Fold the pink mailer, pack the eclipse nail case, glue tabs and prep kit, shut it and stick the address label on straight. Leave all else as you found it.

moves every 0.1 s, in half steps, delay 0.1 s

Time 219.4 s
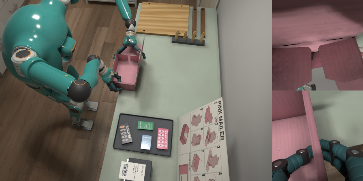C559 R468769415552583480467498406005t500488644i512509645m488511646e438685361 L483764464495546411597482485126t500599629i512401632m488401631e452697570

Li500514510
Li500508505
Li500506503
Lt500499501i500507503
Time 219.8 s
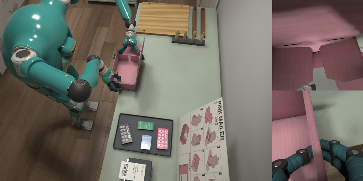C559 R468769415552583480467497406005t500488644i512509645m488511646e438685361 L483764464495546411597482485126t500590637i512414641m488401631e452697570

Lt500498502i500508503
Li500509504
Lt500496503
Lt500495504
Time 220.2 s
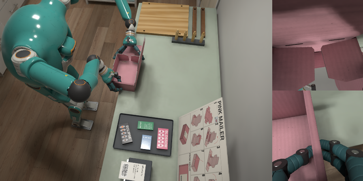C559 R468769415552583480467497406005t500489644i512509645m488511646e438685361 L483764465495546411597482485126t500591637i512417642m488401631e452697570

Lt500494504i500506504
L500500498
Lt500495503i500499500
Lt500494503
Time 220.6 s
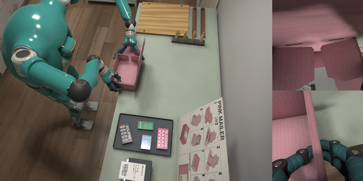C559 R468769415552583479467497406005t500489644i512509645m488511646e438685361 L483764465495546411597482485126t500589639i512416642m488401631e452697570

Lt500492503i500501500
Lt500491503
Lt500491503i500504501
Li500506503
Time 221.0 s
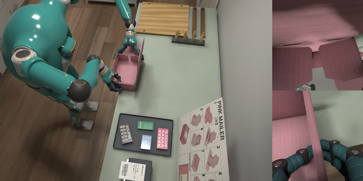C559 R468769415552583480467497406005t500489644i512509645m488511646e438685361 L483764464495546411597482486126t500585639i512413640m488401631e452697570

hold
hold
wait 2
Li500506504m500510508
Li500509506m500511509
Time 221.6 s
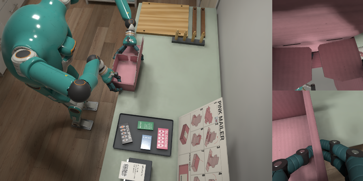C559 R468769415552583480467497406005t500489644i512509645m488511646e438685361 L483764464495546411597482485126t500584639i512413640m488401631e452697570

Li500513507m500512509
Li500516508m500509506
Lm500510506
Lt500494503i500513506m500513507
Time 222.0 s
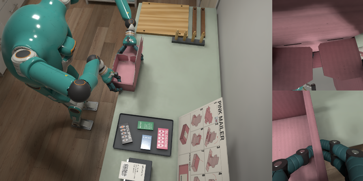C559 R468769415552583479467497406005t500489644i512509645m488511646e438685361 L483764465494546411597482485126t500584639i512416642m488413640e452697570

Lm500515507
hold
hold
hold
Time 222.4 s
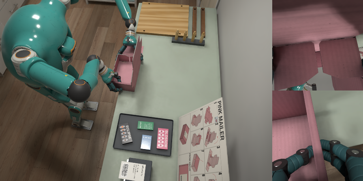C559 R468769415552583479467497406005t500489644i512509645m488512646e438685361 L483764465494546411597483484126t500583640i512419644m488422645e452697570

Rt500510496i500492497
Rt500504498i500497499m500497499
Rt500499500i500501500m500501500
Rt500499500i500501500m500501500
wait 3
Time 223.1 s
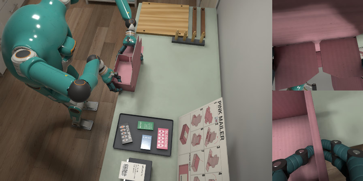C559 R468769415552583479467497406008t500487645i512511646m488513646e438685361 L483764465494546411597483484126t500583640i512419644m488422645e452697570

Lm500494497
Lm500484491
Lm500481489
Ri500498499m500499500 Lt500496502m500489493
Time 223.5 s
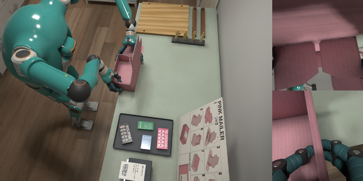C559 R468769415552583479467497406009t500487645i512512646m488514646e438685361 L483764465494546411597482484126t500583640i512419644m488409638e452697570

Lt500497502m500501501
Rt500501499 Lt500498502m500507504
Ri500498499 Lt500498502
hold
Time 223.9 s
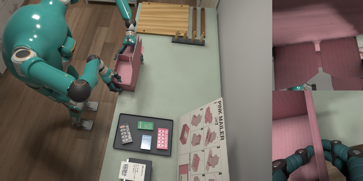C559 R468769415552583479467497406009t500487644i512511645m488514646e438685361 L483764465494546411597482484126t500585640i512419644m488412639e452697570

Rm500498500
hold
Ri500497499
hold
Lt500503498i500500501m500501501
Lt500504497i500500501
Rt500502500 Lt500505496i500501500
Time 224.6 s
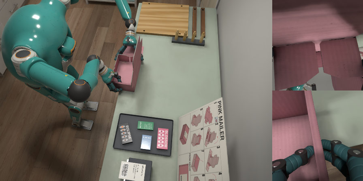C559 R468769415552583479467497406009t500487644i512511645m488513646e438685361 L483764465494546411597482484126t500587639i512417643m488413640e452697570

hold
Lt500499500
Lt500495503
hold
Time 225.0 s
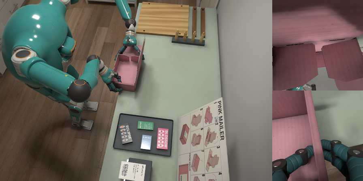C559 R468769415552583479467497406008t500487644i512511645m488513646e438685361 L483764464494546411597482485126t500589636i512417643m488413641e452697570

Ri500497498
hold
Rt500501499m500498500
Ri500497499 Li500503502
hold
hold
Lt500498501m500497498
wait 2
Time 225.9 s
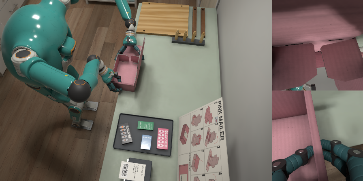C559 R468769415552583479467497406008t500487644i512511645m488513646e438685361 L483764464495546411597482485126t500589637i512417643m488412639e452697570

hold
Ri500497500
hold
hold
Rm500498499
Ri500498499
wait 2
Lt500500502
Ri500498499m500498500 Lt500499502
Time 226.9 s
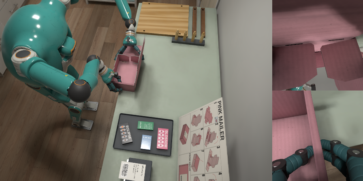C559 R468769415552583479467497406008t500487644i512511645m488513646e438685361 L483764464495546411597482485126t500590637i512417643m488411639e452697570

Rt500502500
Li500502501
hold
Rt500501500
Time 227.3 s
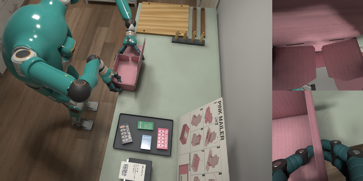C559 R468769415552583479467497406007t500488644i512511645m488513646e438685361 L483764464495546411597482485126t500590637i512417643m488411639e452697570

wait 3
Lt500493504
Lt500488507
Lt500485508
Lt500485508i500504502
Rt500500499 Lt500488506i500506503
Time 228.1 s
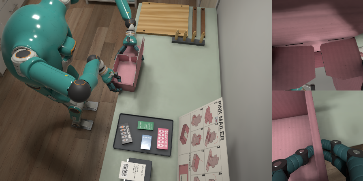C559 R468769415552583479467497406007t500488644i512511645m488513646e438685361 L484764465495546411597482486126t500584641i512416643m488411639e452697570

Lt500491504i500507504
Ri500497498
hold
hold
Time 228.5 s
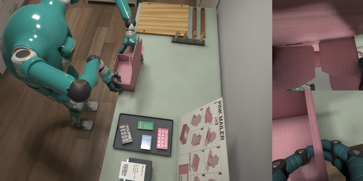C559 R468769415552583479467497406008t500487644i512511645m488513646e438685361 L484764465495546411597482486126t500581642i512416643m488411639e452697570

Ri500497499
Rt500501500
hold
Lt500511493
Lt500518488
Rt500502500 Lt500521485
Lt500514488
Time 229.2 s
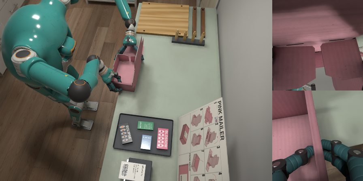C559 R468769415552583479467497406008t500487644i512511645m488513646e438685361 L483764464495546411597482485126t500595634i512419645m488411639e452697570

Ri500497499 Lt500498501
Lt500489508
Lt500488510
Lt500492506
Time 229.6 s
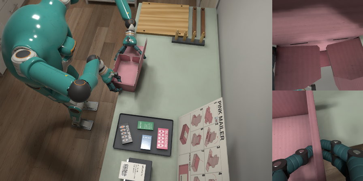C559 R468769415552583480467497406007t500488644i512511645m488513646e438685361 L483764464494546411597482485126t500595633i512422646m488411639e452697570

Ri500497500 Lt500494504
Lt500492505
Rt500501499
Lt500494504i500503501
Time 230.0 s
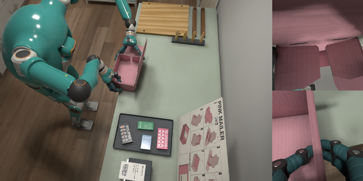C559 R468769415552583479467497406007t500488644i512511646m488513646e438685361 L484764465495546411597482486126t500590637i512421646m488411639e452697570

hold
Lt500496503i500504502
Rt500502499
Rt500501500i500498500
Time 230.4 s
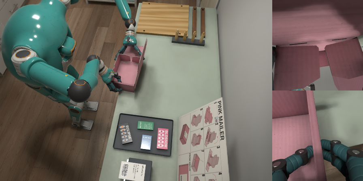C559 R468769415552583479467497406007t500488644i512511646m488513646e438685361 L484764465496546411597482486126t500590638i512422646m488411639e452697570

Rt500506498i500494498m500494498
Rt500511495i500490496m500490496
Rt500511495
Ri500490496m500490497
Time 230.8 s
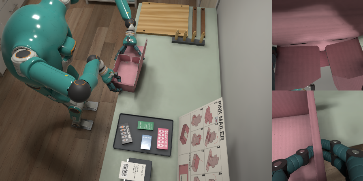C559 R468769415552583479467497406005t500489643i512510646m488512645e438685361 L483764465495546411597482486126t500589638i512423647m488411639e452697570

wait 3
Ri500490496
hold
hold
L495500495
L493500493
L490500492
